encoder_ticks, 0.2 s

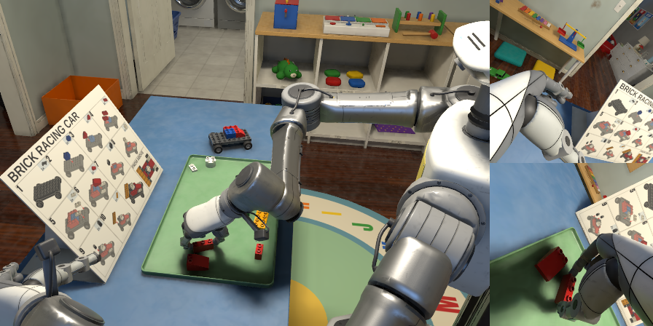R joints 90 2 -83 100 42 -88 68, 508 263 786, 25 -26 -93, 72 70 0, 26, tips 14 20 134, 16 79 135, 7 47 76, -11 44 68. L joints 10 61 45 86 -94 84 -126, 537 579 995, 47 -79 -40, -77 -59 26, 104, tips 9 10 133, 25 -112 135, 6 -113 135, -11 -113 131. Torso joints 520. Camera 88 778 1459, 43 -71 -56, -85 -53 2
3070,2073,1099,3183,2526,1052,2822,26,14,20,134,16,79,135,7,47,76,-11,44,68,2156,2742,2556,3022,974,3006,612,104,9,10,133,25,-112,135,6,-113,135,-11,-113,131,520

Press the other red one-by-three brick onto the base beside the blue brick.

3070,2073,1099,3183,2526,1052,2822,11,14,36,131,18,63,132,7,47,74,-11,44,66,2156,2742,2556,3022,974,3006,612,104,9,10,133,25,-112,135,6,-113,135,-11,-113,131,520
